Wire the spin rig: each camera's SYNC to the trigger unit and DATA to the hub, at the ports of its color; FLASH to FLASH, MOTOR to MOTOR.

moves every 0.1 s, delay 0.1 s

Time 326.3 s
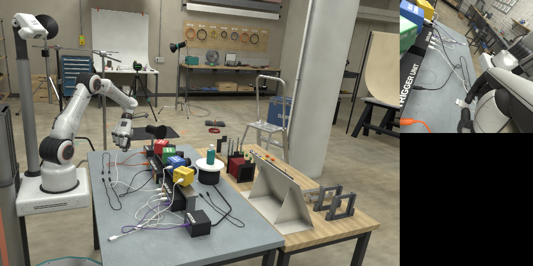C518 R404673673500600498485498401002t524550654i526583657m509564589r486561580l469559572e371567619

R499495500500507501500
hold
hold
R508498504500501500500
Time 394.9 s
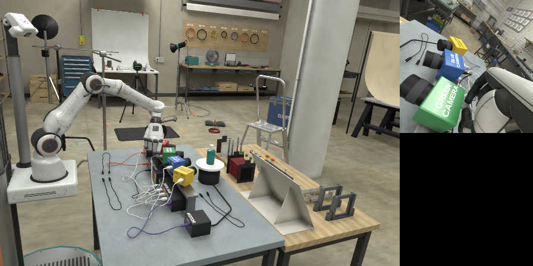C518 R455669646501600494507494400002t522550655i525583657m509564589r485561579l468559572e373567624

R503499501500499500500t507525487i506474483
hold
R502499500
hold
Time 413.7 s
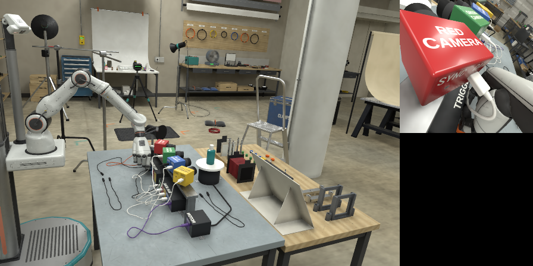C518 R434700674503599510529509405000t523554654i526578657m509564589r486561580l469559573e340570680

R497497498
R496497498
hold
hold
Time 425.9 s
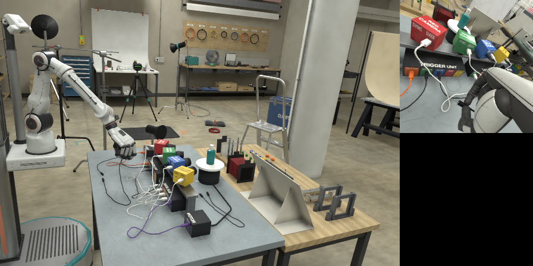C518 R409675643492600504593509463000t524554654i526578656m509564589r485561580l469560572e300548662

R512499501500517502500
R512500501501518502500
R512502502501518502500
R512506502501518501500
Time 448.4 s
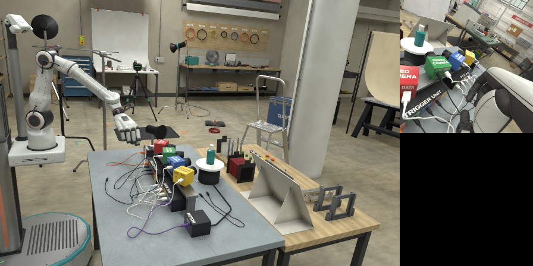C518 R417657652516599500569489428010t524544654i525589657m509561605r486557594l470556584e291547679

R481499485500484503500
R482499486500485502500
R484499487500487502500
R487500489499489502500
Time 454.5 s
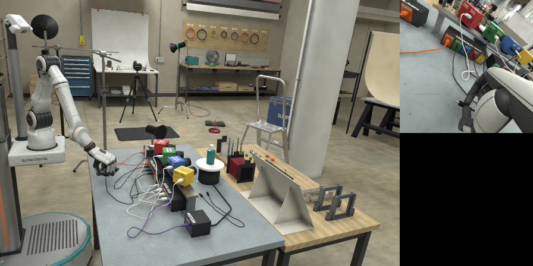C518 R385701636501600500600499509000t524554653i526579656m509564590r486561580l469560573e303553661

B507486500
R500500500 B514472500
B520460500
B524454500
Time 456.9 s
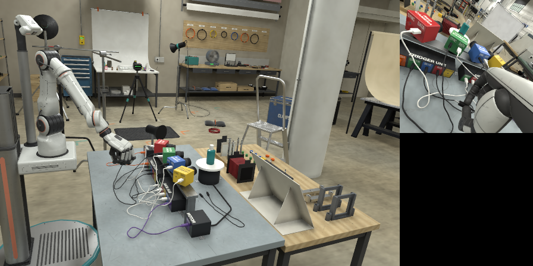C518 R412671623503600499599497489000t524554653i526579656m509564590r486561580l469560572e302546658

R501465511501506500500
R501466511501507500500
R502468512500508500500
R502468513500508500500
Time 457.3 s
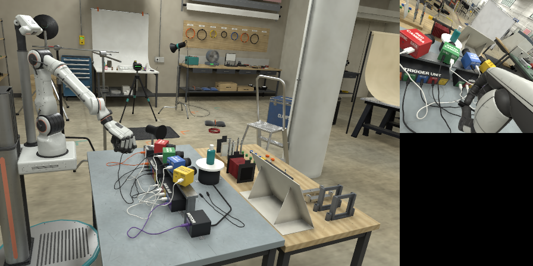C518 R413656628504600499598496478000t524554653i526579656m509564590r486561580l469560572e291546662

R502470514500509500500
R502475515500510500500t505523488i505476484m500500499
R502479517500511499500
R502480519500512499500
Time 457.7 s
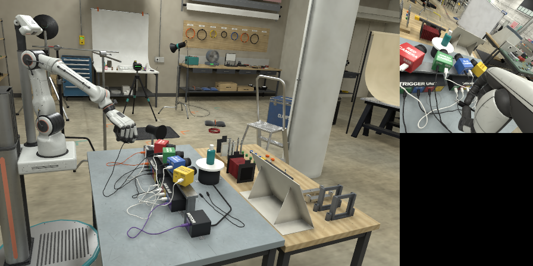C518 R414645635505600498593495464000t524554654i527578656m509564589r486561580l469560572e283548662

R502485521500514500500
R504490524499515499500
R504495526499517499500
R504498528499518499500
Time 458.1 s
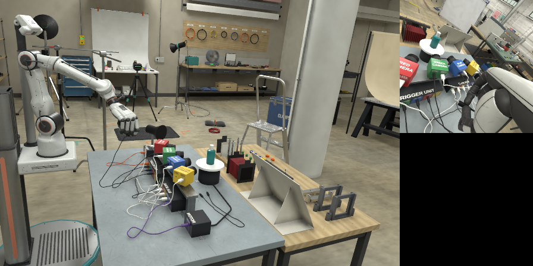C518 R415640645506600496582493443000t524554654i527578656m509564589r486561580l469560572e283548658

R505500528499518499500
R504501529499518499500
R504501529499518499500
R504501529499518500500
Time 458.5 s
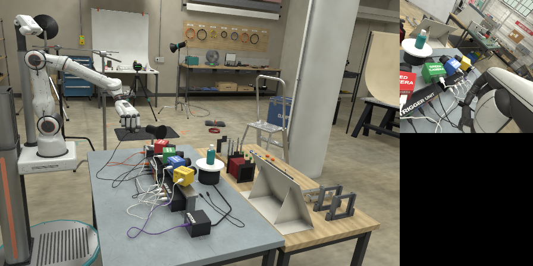C518 R417639657508599492562489423000t524554654i527578656m509564589r486561580l469560572e294546657

R504502529499518501500
R504502529499518501500
R504505529499518500500
R504508528499518500500
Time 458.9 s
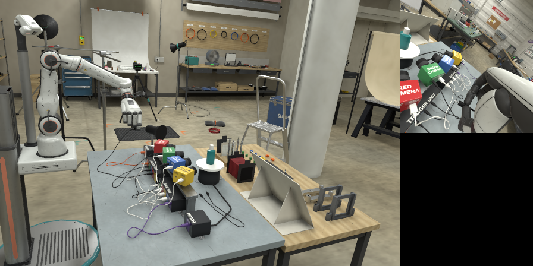C518 R420640670507599488538486409000t524554654i527578656m509564589r486561580l469560572e311547664

R504512528499518501500
R504517528499518501500
R504525528499518501500
R504531529499519501500
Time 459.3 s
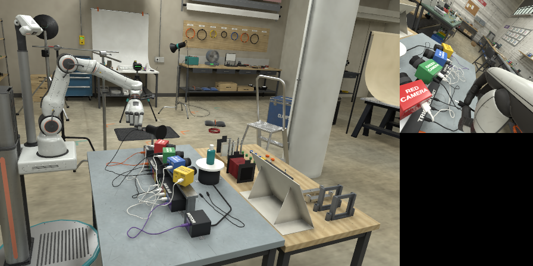C518 R422646682503599484511484402000t524554654i527578656m509564589r486561580l469560572e328552675

R504536528499519501500
R504540527499518501500
R509539521500515501500
R517533514500511501500
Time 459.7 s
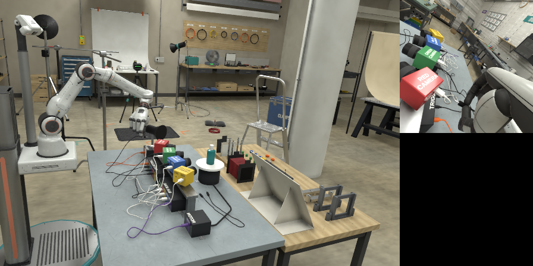C518 R425662694498598481485481403000t524554654i527578656m509564589r486561580l469560572e346565688

R521523505501507501500
R522514498
R515506496
hold
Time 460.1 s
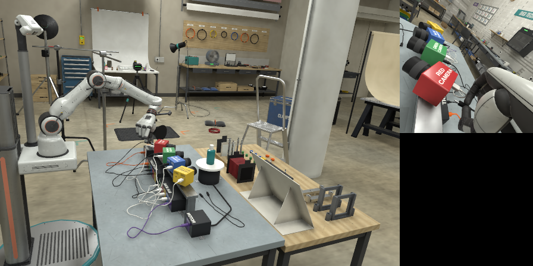C518 R434669695496598481479480404000t524554654i527578656m509564589r486561580l469560572e356574692

R500500498
hold
hold
hold
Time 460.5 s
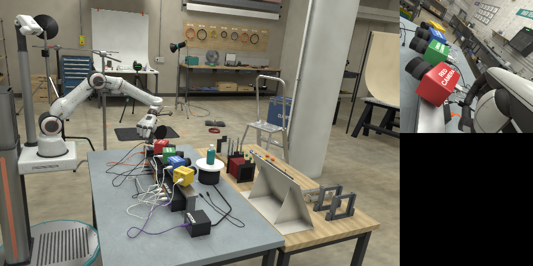C518 R434669695496598481479481404000t524554654i527578656m509564589r486561580l469560572e356573691

R501499499500501499500
R503499499500503498500
R504499499500504497500
R504500498499504497500
R505499498499503498500
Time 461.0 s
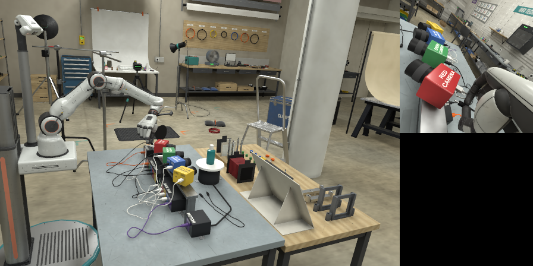C518 R435669695499598481474481405000t524554654i527578656m509564589r486561580l469560572e357575692

R507499498500502498500
R508499498
R508500498
R508500498t506523489i505476483
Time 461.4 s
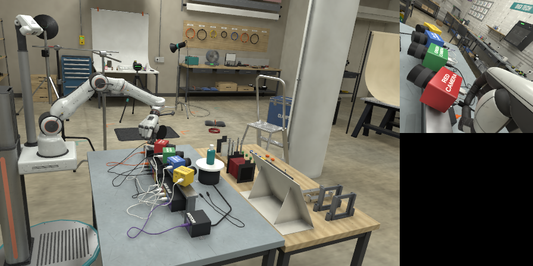C518 R439669694500598481471481406000t524554654i527579656m509564589r486561580l469560572e359577692

R509498498
R510498498
R510498499
R512498498
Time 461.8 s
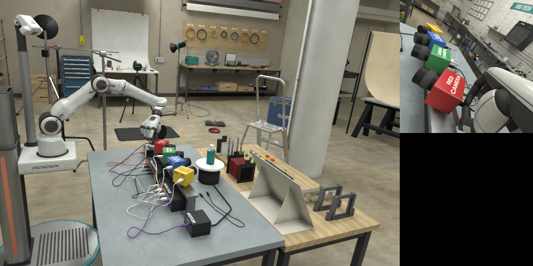C518 R441669694500598481471481406000t524555654i526579656m509564589r486561580l469560572e361579692

R514498498500498500500t504523486i505476485
R514498498
hold
hold
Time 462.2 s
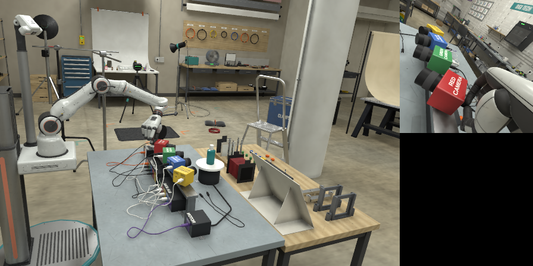C518 R443669694500598481471481406000t519556654i526580657m509564589r486561580l469560572e362580692

hold
R510499498
hold
R508499499
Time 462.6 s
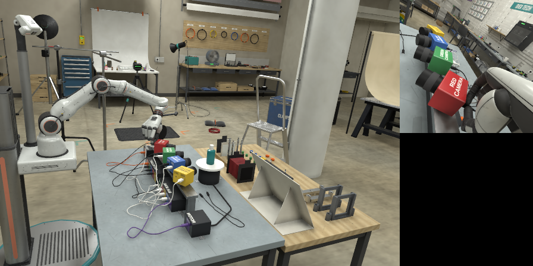C518 R444669693501598481471482406000t519556654i526580657m509564589r486561580l469560572e362580692

hold
hold
R502499500
R498499500
R498499500
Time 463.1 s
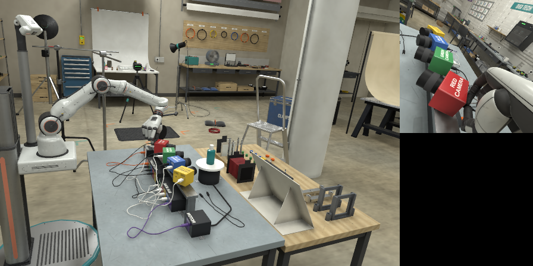C518 R443669693501598480472481406000t520556654i526580657m509564589r486561580l469560572e361579692

hold
R499499500
hold
Rt505517490i503481488
Rt502506497i501493497
Rt499499500i499500500
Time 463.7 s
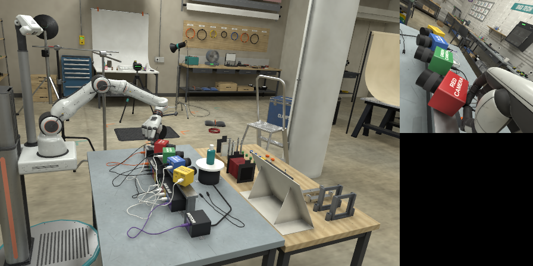C518 R443669693500598480472481406000t521556654i528579657m509564589r486561580l469560572e361579692

Rt499499500i499501500
Rt499498500i499502500
Rt500498500i500502500
Rt501494500i499505500m500499503r500499502l500499502
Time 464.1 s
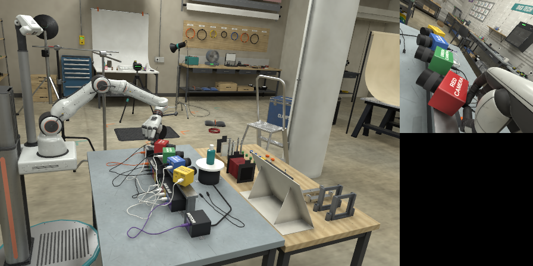C518 R443669693500598480472481406000t520553654i526582658m509564589r486561580l469560572e361579692

Rt503491500i499509499m500499508r500500505l500500504
Ri498507499m500497511r500499506l501498505
Rt503496500i499503499m500498510r500495506l502497508
Rm500500508r500496506
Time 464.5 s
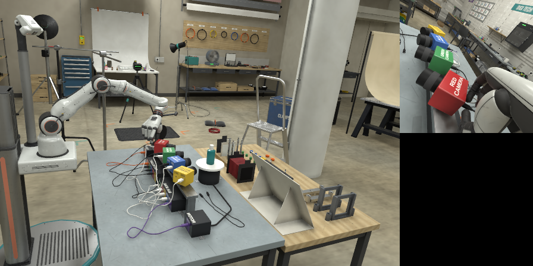C518 R443669693500598480473481406009t523545654i525590657m509561598r486560585l469558577e361579692

Ri500499500m500500503r500499506l500500504
Rm500501503r500501505l500500503
Rr500500503
R499498499m499501502r500500502
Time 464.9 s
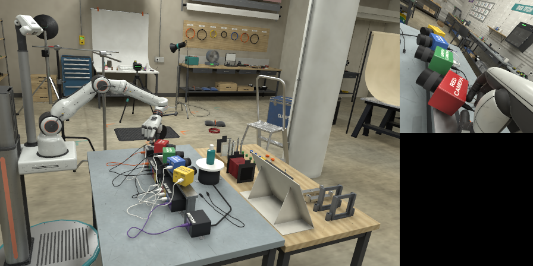C518 R443669693500598480473481406010t524544654i525589657m509561604r486557592l469556583e361579692

R497492501l501499501
R494484503
R487478503m500500501
R480476501
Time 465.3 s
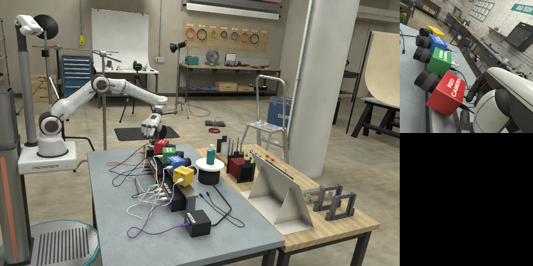C518 R442665694500598481473481406010t524544654i525589657m508562605r486557594l470555585e358576691

R480479501
R484484500
R491493499
hold
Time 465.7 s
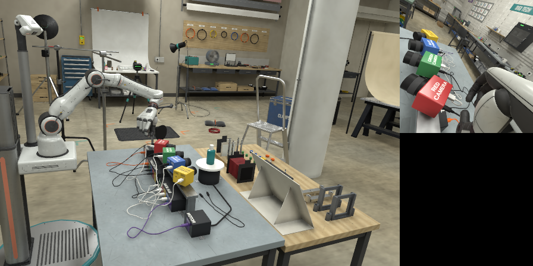C518 R434657695501598481473482406010t524544654i525589657m509562605r486557594l470555585e353570690

R499500499
hold
hold
hold
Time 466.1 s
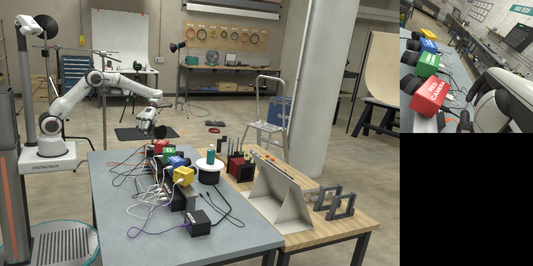C518 R434657695500598481473481406010t524544654i525589657m509562605r486557594l470555585e353570690

R499499500
hold
R498499501 B500498500
R498499502 B501497500
R497499502 B501496500
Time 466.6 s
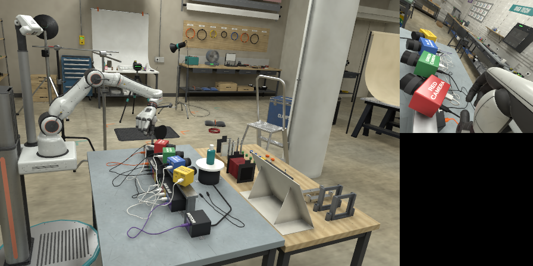C518 R434657695500598480473481406010t524544654i525589657m509562605r486557594l470555585e353570690

R497500503 B501495500
R495499504 B501494500
R495499505 B501493500
R495499506 B501492500
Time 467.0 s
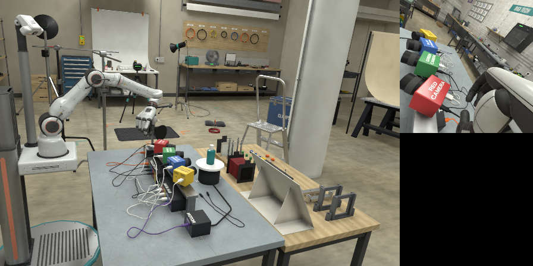C518 R434657696500598480473481406010t524544654i525589657m509562605r486557594l470555585e354570688

R494500506 B502491500
R493499507 B502490500
R493499508 B502489500
R493499509 B502489500
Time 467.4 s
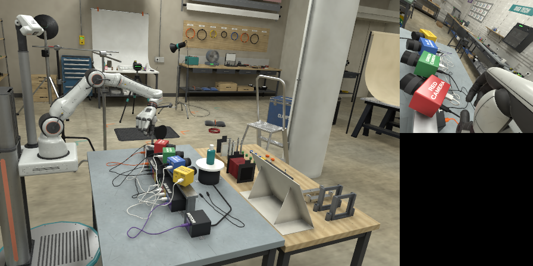C518 R434657696500598480473481406010t524544654i525589657m509562605r486557594l470555585e355570686

R493500509 B502488500
R492500510 B502487500
R491499510 B503487500
R491499511 B503486500
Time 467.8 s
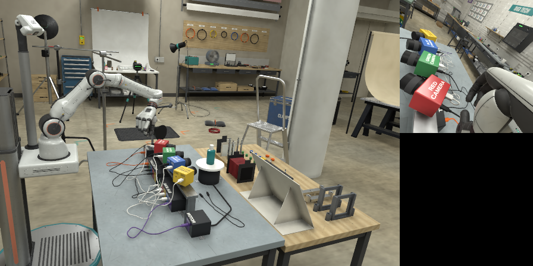C518 R433657696500598480473481406010t524544654i525589657m509562605r486557594l470555585e357571684

R491499511 B503485501
R490499511 B503485501
R490499512 B503485500
R490499512 B503484500
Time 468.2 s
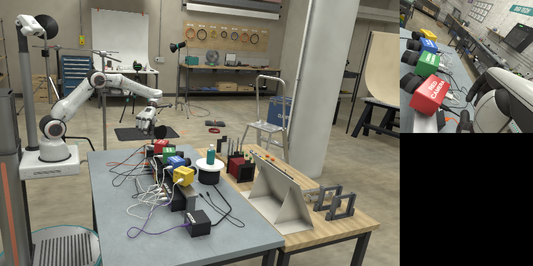C518 R433657696500598480473481406010t524544654i525589657m509562605r486557594l470555585e360571680

R490499512 B503484500
R490499512 B503484500
R490500513500500500500 B503483500
R490499512 B503483500
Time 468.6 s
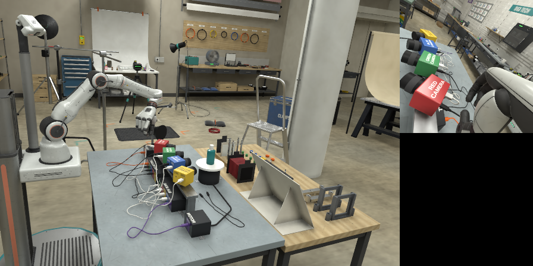C518 R433657696500598480473481406010t524544654i525589657m509562605r486557594l470555585e362572677

R490499512 B503483500
R490499513 B503484500
R489500514 B503483500
R489500512 B503484500
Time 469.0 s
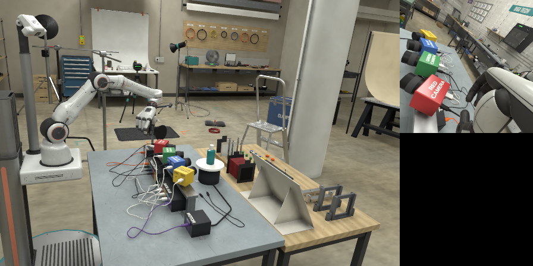C518 R433657697500598480473481406010t524544654i525589657m509562605r486557594l470555585e365573673

R490499512 B503484500
R490499513 B503484500
R491499511 B503484501
R490499511 B503484501
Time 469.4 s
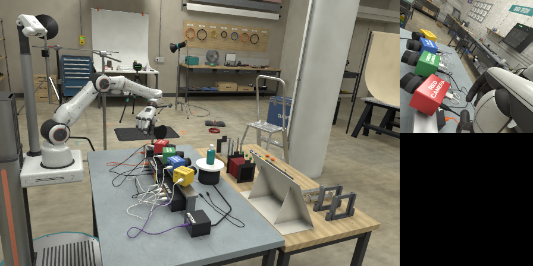C518 R433657697500598480473481406010t524544654i525589657m509562605r486557594l470555585e368574670

R491499511 B503485500
R491500511 B503486500
R491500511 B503486500
R491499510 B502486500
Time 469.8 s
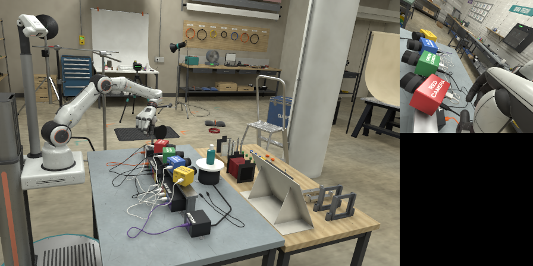C518 R433657697500598480473481406010t524544654i525589657m509562605r486557594l470555585e371575668

R492499508 B502487500
R493499508 B502488500
R493499509 B502489500
R493499508 B502490500
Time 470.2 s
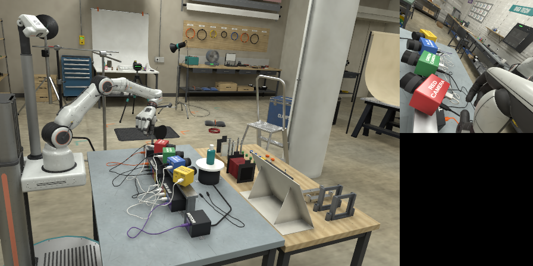C518 R433657697500598480473481406010t524544654i525589657m509562605r486557594l470555585e373577665

R494499506 B502490500
R495499505 B502491500
R495499505 B501492500
R495499505 B501493500
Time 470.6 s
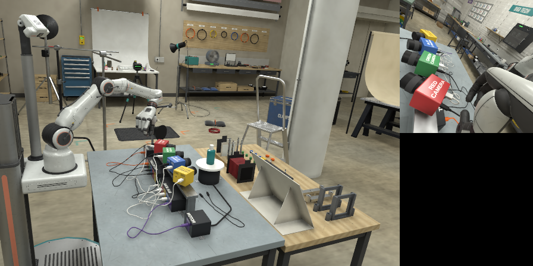C518 R433657697500598480473481406010t524544654i525589657m509562605r486557594l470555585e374578663

R496499504 B501494500
R497499502 B501495500
R497500502 B501496500
hold
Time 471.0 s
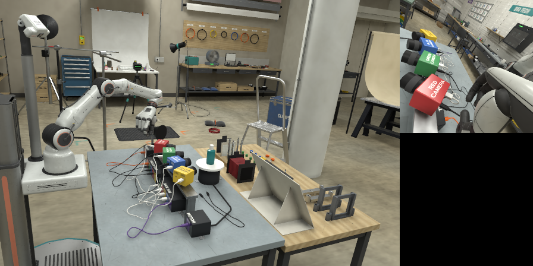C518 R433657697500598480473481406010t524544654i525589657m509562605r486557594l470555585e375578662

R499499500 B500498500
hold
hold
hold
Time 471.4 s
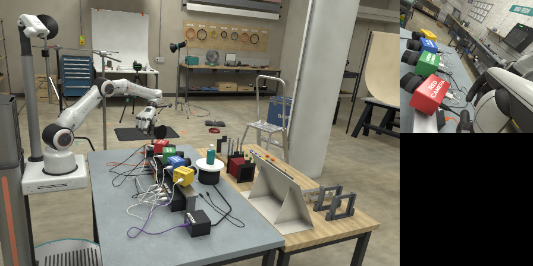C518 R433657697500598480473481406010t524544654i525589657m509562605r486557594l470555585e375578662

R506498493500496500500
R514496485501491500500
R522494478502487500500
R526493474502484500500
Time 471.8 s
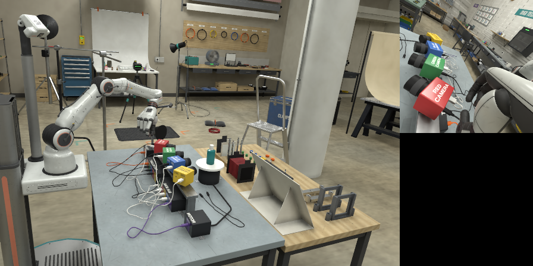C518 R439656691502598482484482403010t524544654i525589657m509562605r486557594l470555585e374574658

R529493472502483500500
R529492472502483500500
R529492472502482500500
R530492471501482500500
